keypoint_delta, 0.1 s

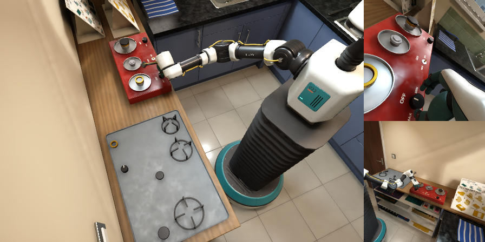R -122 957 855, 0 100 0, -22 0 97, 39, tips 15 20 124, 24 74 125, 6 74 125, -10 40 66, -21 40 59. Base. Camera 1975, 0 87 49, 100 0 0

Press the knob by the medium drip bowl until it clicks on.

R500500500498501507501501493t500506500i500495500m500494500r500500500l500500500 B500500500
